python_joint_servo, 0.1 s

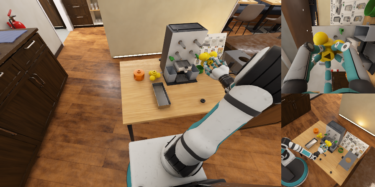R joints 58 20 119 117 69 90, 553 -391 288, 100 -2 0, 2 82 -58, 40, tips 0 -27 146, 27 -9 147, 17 23 147, -17 23 147, -28 -9 147. Torso joints 504. Base. Head -9 52. Camera 16 173 724, 61 -9 -78, -15 -99 0
arm.servo_j([1.011, 0.355, 2.072, 2.035, 1.204, 1.579])
arm.gripper.move(0.040)
arm.move_thumb(0.000, -0.027, 0.146)
arm.move_index(0.027, -0.009, 0.147)
arm.move_middle(0.017, 0.023, 0.147)
arm.move_ring(-0.017, 0.023, 0.147)
arm.move_little(-0.028, -0.009, 0.147)
torso.move(0.504)
base.move(0.000, 0.000, 0.000)
head.move(-0.150, 0.900)

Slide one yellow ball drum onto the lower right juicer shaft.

arm.servo_j([1.012, 0.366, 2.070, 2.035, 1.214, 1.580])
arm.gripper.move(0.025)
arm.move_thumb(0.000, -0.003, 0.132)
arm.move_index(-0.007, 0.002, 0.125)
arm.move_middle(-0.004, -0.006, 0.124)
arm.move_ring(0.004, -0.005, 0.124)
arm.move_little(0.005, 0.002, 0.124)
